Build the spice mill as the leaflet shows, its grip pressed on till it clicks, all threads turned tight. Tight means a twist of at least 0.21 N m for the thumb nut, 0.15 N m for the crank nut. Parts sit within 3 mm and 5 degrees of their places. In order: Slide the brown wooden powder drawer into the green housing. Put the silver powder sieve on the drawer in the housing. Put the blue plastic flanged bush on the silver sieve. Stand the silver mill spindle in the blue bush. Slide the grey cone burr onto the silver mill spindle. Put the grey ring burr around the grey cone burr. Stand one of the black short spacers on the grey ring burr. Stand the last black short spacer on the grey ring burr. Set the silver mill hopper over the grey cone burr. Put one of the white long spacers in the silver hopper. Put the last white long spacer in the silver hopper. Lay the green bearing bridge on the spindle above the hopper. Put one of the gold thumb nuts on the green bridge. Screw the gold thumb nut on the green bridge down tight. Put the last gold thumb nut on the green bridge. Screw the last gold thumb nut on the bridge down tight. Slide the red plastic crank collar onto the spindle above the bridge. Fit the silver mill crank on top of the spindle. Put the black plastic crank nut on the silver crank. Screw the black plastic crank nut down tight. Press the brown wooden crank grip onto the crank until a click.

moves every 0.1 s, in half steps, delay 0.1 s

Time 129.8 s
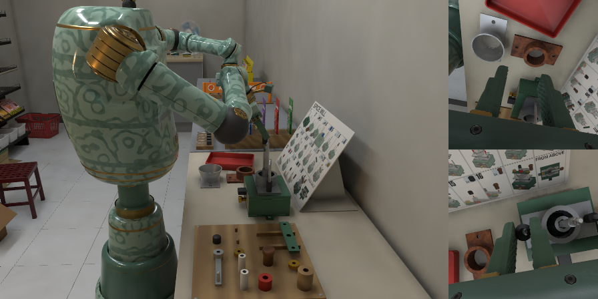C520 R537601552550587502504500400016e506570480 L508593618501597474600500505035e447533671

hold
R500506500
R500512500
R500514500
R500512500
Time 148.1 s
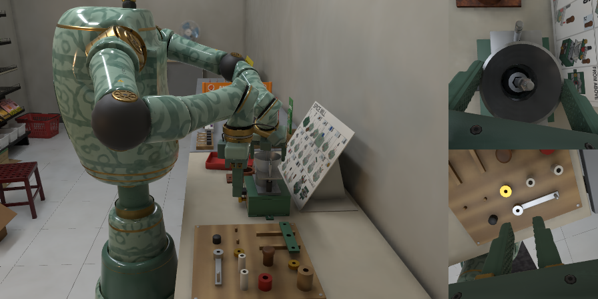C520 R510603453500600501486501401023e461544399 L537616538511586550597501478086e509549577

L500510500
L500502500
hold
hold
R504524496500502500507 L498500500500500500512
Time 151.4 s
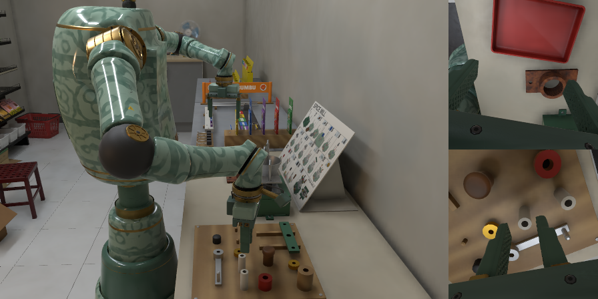C520 R515636448500600500478500402030e461558405 L502603620500600501598500478098e452536670

R488528503
R484542503
R490544500
R496532500
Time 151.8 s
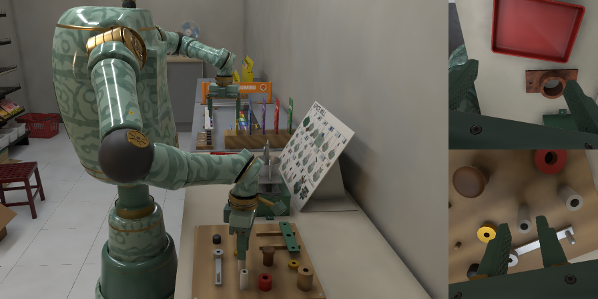C520 R513642448500600500478500402030e460561405 L502603620500600501598500478098e452536670

R500514500
L500500500
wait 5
R500498498
hold
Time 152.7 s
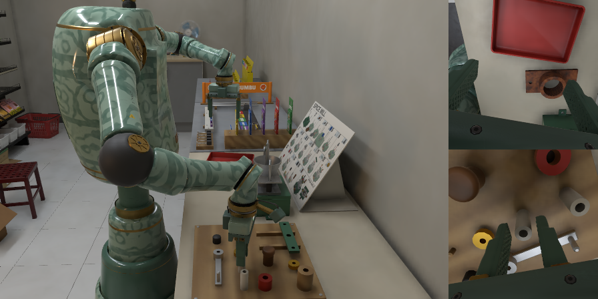C520 R513645448500600500478500402030e460563406 L502603620500600501598500478098e452536670

hold
hold
R500500502500500500470
hold
R500500500
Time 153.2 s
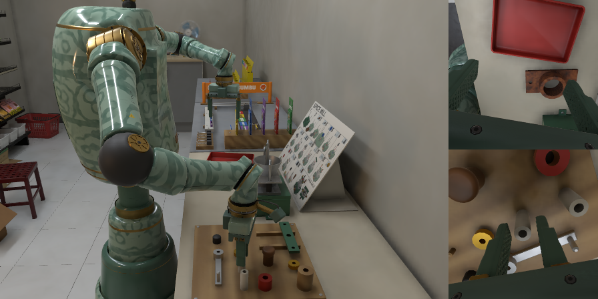C520 R513645448500600500478500402016e460563406 L502603620500600501598500478098e452536670

hold
R500486500
R500462500
R505444518500512500500
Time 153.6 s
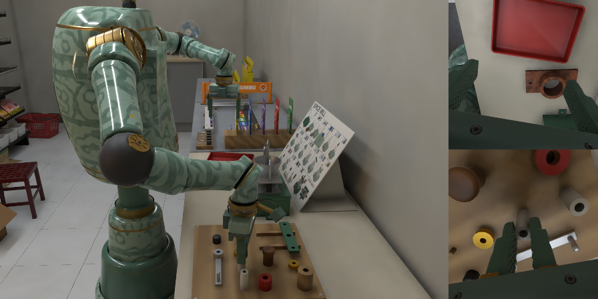C520 R513643448500600500478500402016e460561405 L502603620500600501598500478098e452536670

R514438549500530500500
R521438573500542502500
R524440585500550502500
R526440589500554500500
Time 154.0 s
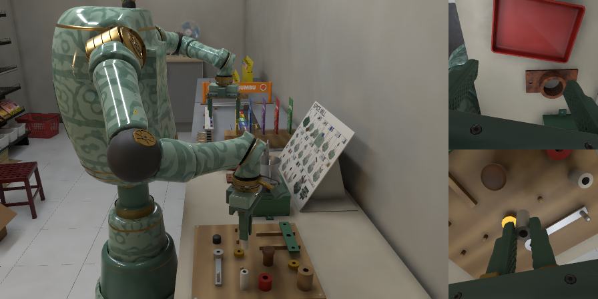C520 R517630459500600500455500410016e468563410 L502603620500600501598500478098e452536670

R526440591500556500500
R526440591500556500500
R526442591500556500500
R526442591502556500500
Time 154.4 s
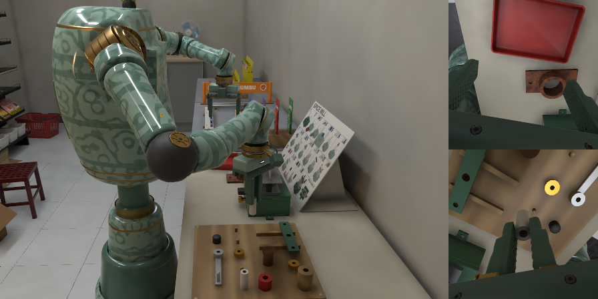C520 R523616480500600500423500436016e485565421 L502603620500600501598500478098e452536670

R526442591502556500500
R526442591500554500500e577474569
R528444591500554500500e571468575
R530452593502548500500e565464579
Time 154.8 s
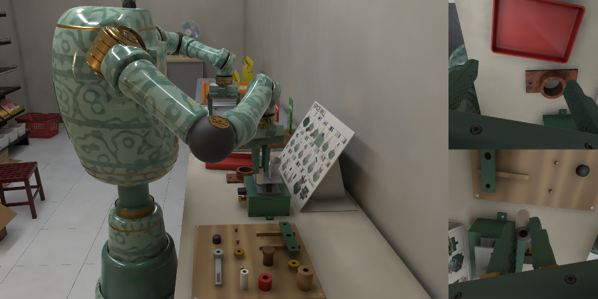C520 R528604500500600500404500472016e502559436 L502603620500600501598500478098e452536670

R534464596502536500500e556470584
R534480586502524500500e543484582
R529494567500512498500
R518500541
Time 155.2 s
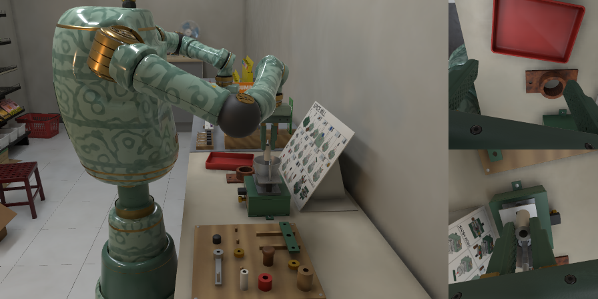C520 R536597519499600500400499496016e512554453 L502603620500600501598500478098e452536670

R507500516
R500500502502500500500
hold
hold
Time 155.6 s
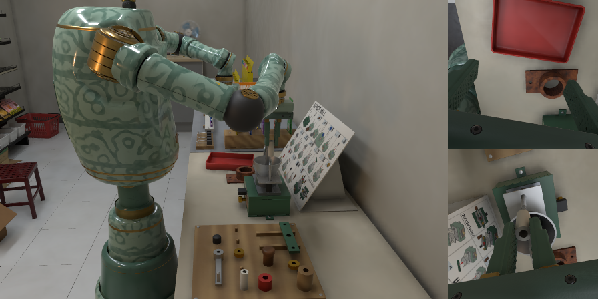C520 R537598523500600500400500497016e512554455 L502603620500600501598500478098e452536670

hold
R500506498
R498512498
R498514498
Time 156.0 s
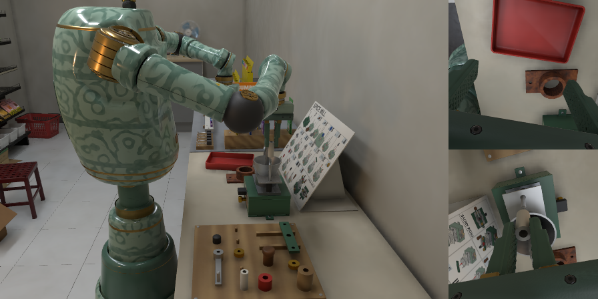C520 R537599523499600500400499497016e512555455 L502603620500600501598500478098e452536670

R500510500
R500508500
R500508500
hold
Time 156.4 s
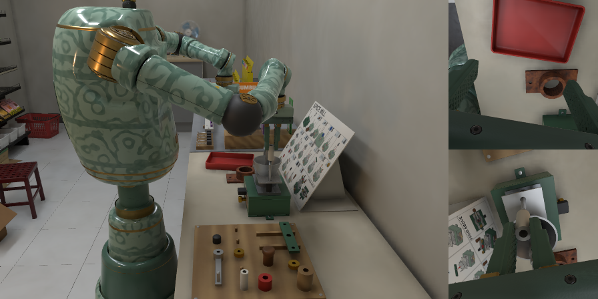C520 R537601523500600500400500496016e511557455 L502603620500600501598500478098e452536670

R498500500
hold
hold
R500516500
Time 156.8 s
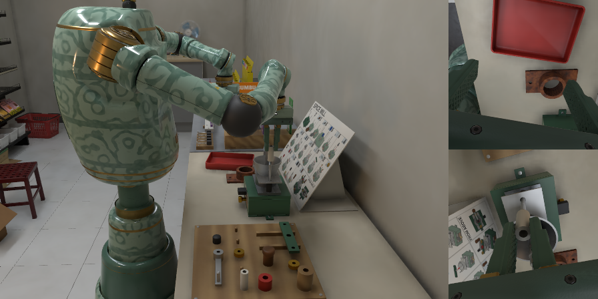C520 R537601523500600500400500496016e511557455 L502603620500600501598500478098e452536670

R500530500
R498524500
hold
hold
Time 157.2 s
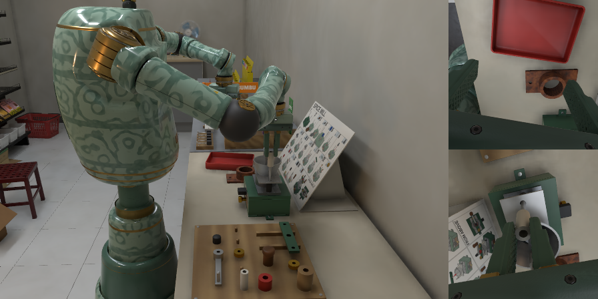C520 R537606523500600500400500496016e510560456 L502603620500600501598500478098e452536670

hold
R500518500
R500538500
R500546500
R500544500e482534505
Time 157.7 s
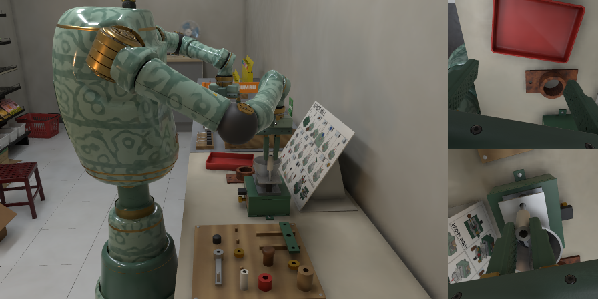C520 R537610523499600500400499497016e509562456 L502603620500600501598500478098e452536670

R500534498e484528505
R500522500
R500510500
hold
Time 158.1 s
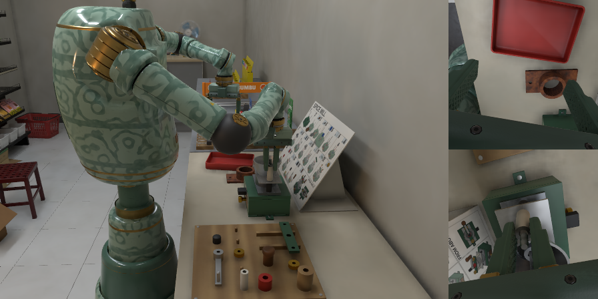C520 R537618523500600500400500496016e505568457 L502603620500600501598500478098e452536670

hold
R498502500500500500514
hold
hold
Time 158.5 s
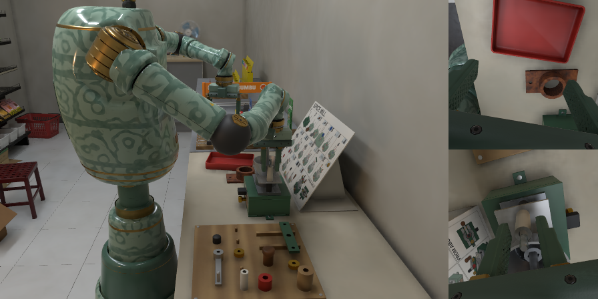C520 R537618523500600500400500496030e505568457 L502603620500600501598500478098e452536670

R500498498
R500482498
R500456500
R495444482
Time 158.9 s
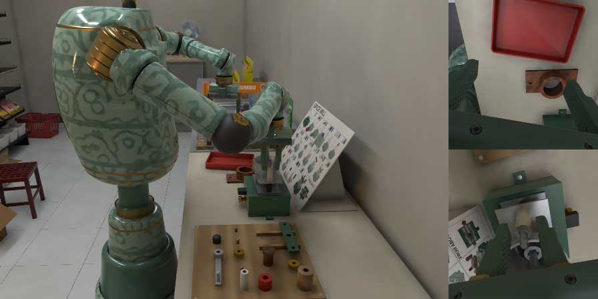C520 R537616522500600500400500496030e506567457 L502603620500600501598500478098e452536670

R486452449
R479470421
R474486399
R471494389e450496402
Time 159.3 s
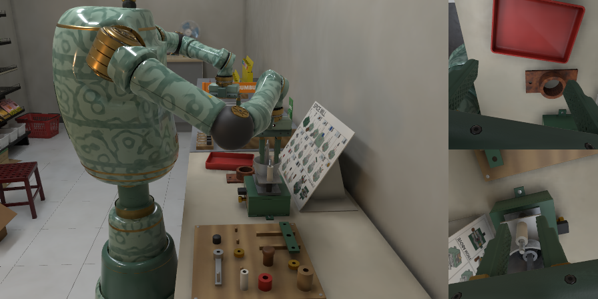C520 R534607507500600500400500497030e504560441 L502603620500600501598500478098e452536670

R469498387
R471502387
R471508387
R471518391
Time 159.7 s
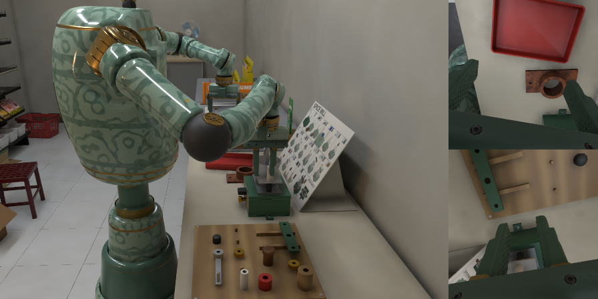C520 R527607483500600501400500496030e489558420 L502603620500600501598500478098e452536670

R472532395
R474546399
R474554403
R476558405
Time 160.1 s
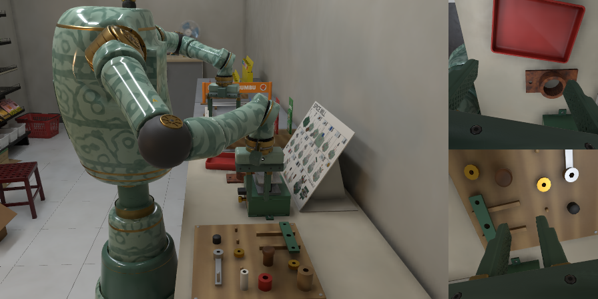C520 R522615463500600501400500496030e476556410 L502603620500600501598500478098e452536670

R476558407
R476558407
R476558409
R479550419
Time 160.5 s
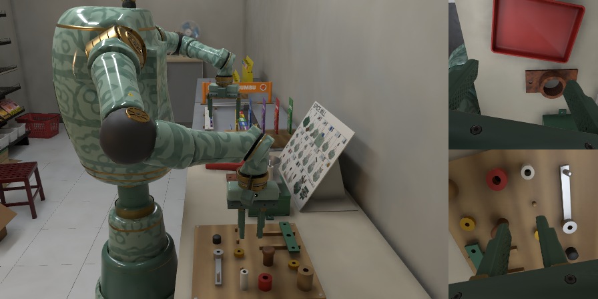C520 R517628442500600500400500496030e463551402 L502603620500600501598500478098e452536670

R485538437
R490522460
R495508484
hold
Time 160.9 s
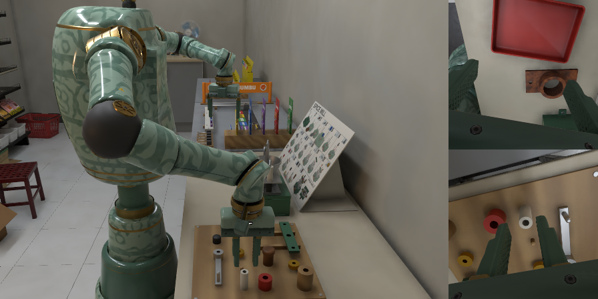C520 R514635430500600500400500496030e457547399 L502603620500600501598500478098e452536670

hold
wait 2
R498500502
hold
hold
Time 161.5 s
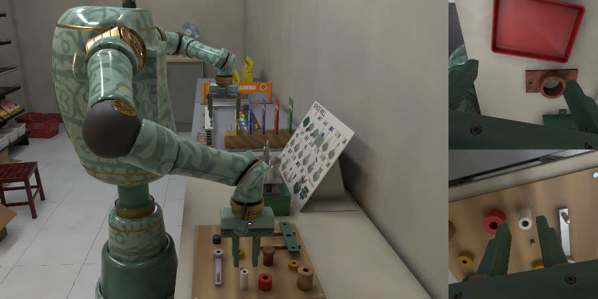C520 R514636431500600500400500496030e457547399 L502603620500600501598500478098e452536670

R500500500
hold
R500502502
R500518510
R497536516
R497544512500500498500
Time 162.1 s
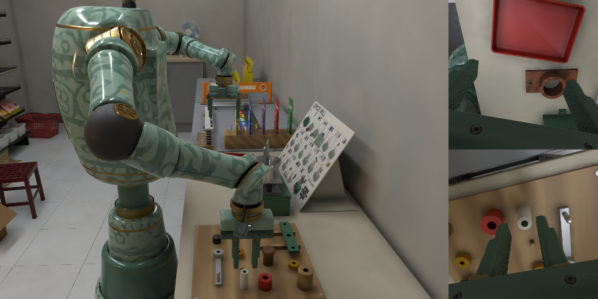C520 R514640433500600500400500496030e458550401 L502603620500600501598500478098e452536670

R500540504
R500524500
hold
hold
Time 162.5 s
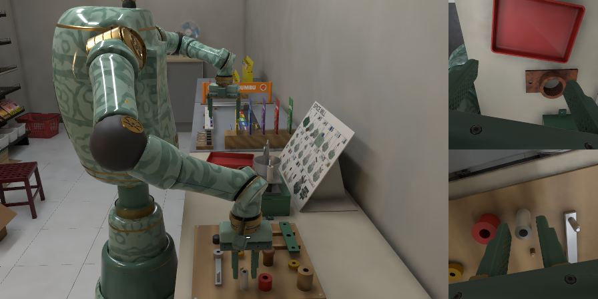C520 R514645433501600500400501496030e459554402 L502603620500600501598500478098e452536670

hold
hold
hold
R500498498
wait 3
R500500500500500500470
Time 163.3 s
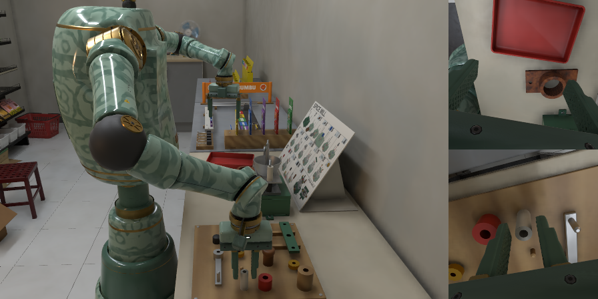C520 R514645433501600500400501496030e459554402 L502603620500600501598500478098e452536670

hold
hold
hold
R498486502
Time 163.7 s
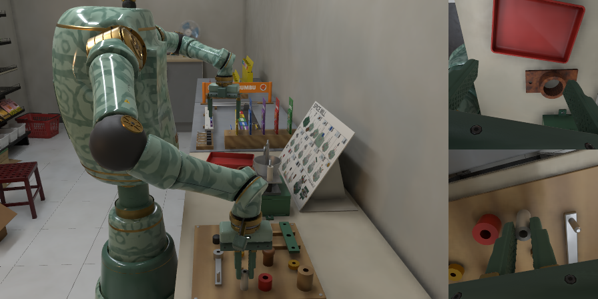C520 R514645433501600500400501496017e459554402 L502603620500600501598500478098e452536670

R498460502
R499442524
R497440560
R496444588
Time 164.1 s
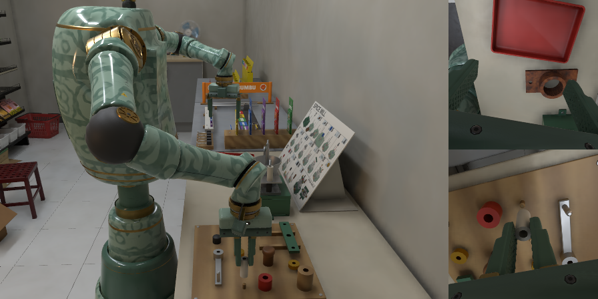C520 R514636437501600500400501496017e458550400 L502603620500600501598500478098e452536670

R498446602
R497448606500500502500
R495450606
R495450606
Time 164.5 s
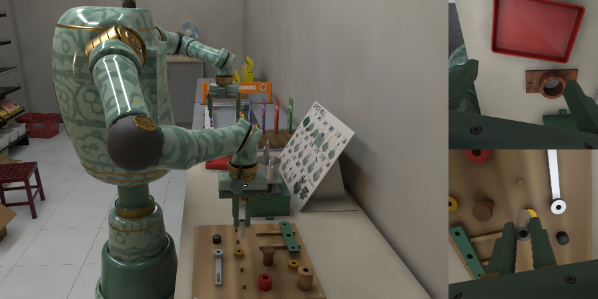C520 R513623462500600500400500496017e468557406 L502603620500600501598500478098e452536670

R495450606
R497448606
R498448604
R497450606
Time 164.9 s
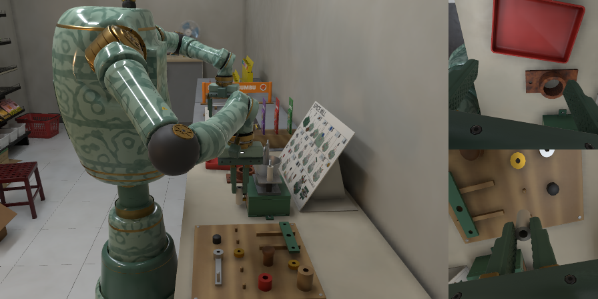C520 R512613482500600500400500496017e479561415 L502603620500600501598500478098e452536670

R495450606e587498582
R497450606e582488590
R501452606e578476595
R513460607e570474601
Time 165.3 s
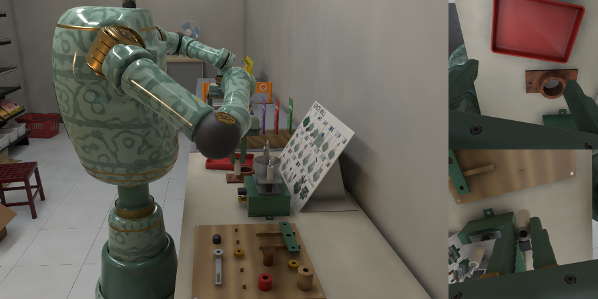C520 R512601509500600499400500496017e503559438 L502603620500600501598500478098e452536670

R529472607e556482602
R548484606e540490604
R562494601e526500603
R566502597e514506601
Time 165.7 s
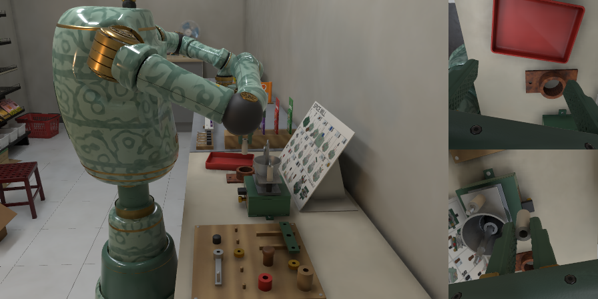C520 R521597532499600499400499496017e513556461 L502603620500600501598500478098e452536670

R568504593e506506600
R563502583e498504592
R549504564
R530504539
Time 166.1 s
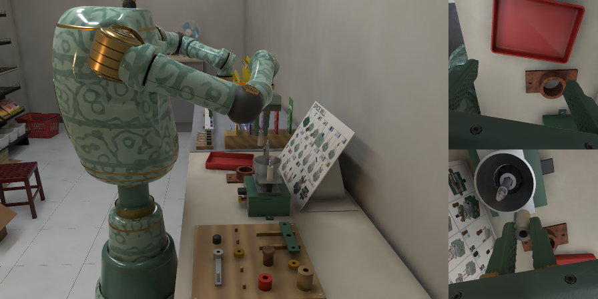C520 R534598550499600499400499496017e513555481 L502603620500600501598500478098e452536670

R513502515
hold
hold
hold
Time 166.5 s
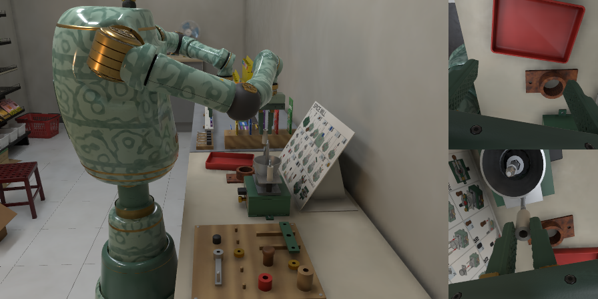C520 R536598551500600500400500496017e513556484 L502603620500600501598500478098e452536670

hold
R500508500
R500516500502500498500
R500516500
